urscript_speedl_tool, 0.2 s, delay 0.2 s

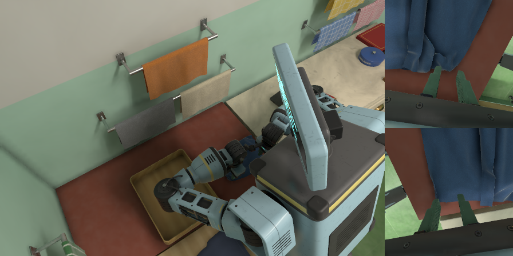R 303 1167 607, 0 100 0, -53 0 85, 33. L 143 1167 523, 0 100 -1, 55 -1 -84, 29. Base. Camera 1220, -3 83 55, 100 3 0

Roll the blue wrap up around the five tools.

speedl(in_tool([-0.002, -0.006, 0.028, 0.00, 0.00, 0.00]), a=5) # right
rq_move(178) # right
speedl(in_tool([0.006, -0.005, 0.030, 0.00, 0.00, 0.00]), a=5) # left
rq_move(187) # left
set_base([0.000, 0.000, 0.00])
